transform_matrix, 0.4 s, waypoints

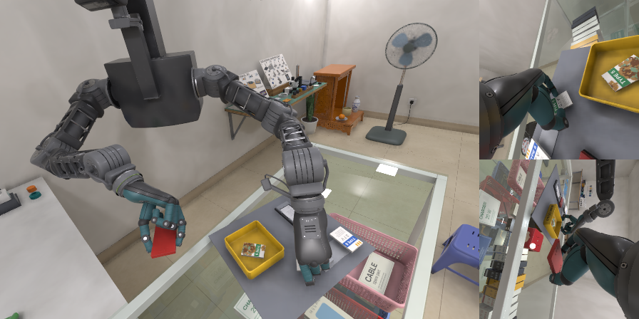R 668 137 94, 76 10 -64, -13 99 0, 28, tips 14 17 125, 16 75 125, 6 45 62, -10 43 56. L 697 441 10, -10 20 -97, -97 18 14, 17, tips 17 -24 107, 18 -68 108, 6 -44 66, -10 -41 59. Base. Camera 984 318 475, -85 -1 -53, 5 99 -10
right matrix: -0.635 -0.132 0.762 0.668 -0.086 0.991 0.100 0.137 -0.768 -0.002 -0.640 0.094; gripper: 0.028; thumb: 0.014 0.017 0.125; index: 0.016 0.075 0.125; middle: 0.006 0.045 0.062; ring: -0.010 0.043 0.056
left matrix: -0.205 -0.973 -0.103 0.697 -0.963 0.182 0.200 0.441 -0.176 0.140 -0.974 0.010; gripper: 0.017; thumb: 0.017 -0.024 0.107; index: 0.018 -0.068 0.108; middle: 0.006 -0.044 0.066; ring: -0.010 -0.041 0.059
base: 0.000 0.000 0.000

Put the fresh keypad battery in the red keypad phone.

right matrix: -0.634 -0.132 0.762 0.668 -0.081 0.991 0.105 0.136 -0.769 0.004 -0.639 0.094; gripper: 0.012; thumb: 0.016 0.033 0.122; index: 0.017 0.058 0.122; ring: -0.010 0.042 0.056
left matrix: -0.206 -0.978 -0.037 0.695 -0.977 0.203 0.070 0.441 -0.061 0.051 -0.997 0.039; gripper: 0.002; thumb: 0.017 -0.027 0.106; index: 0.018 -0.063 0.106; middle: 0.006 -0.045 0.065
base: 0.000 0.000 -0.001
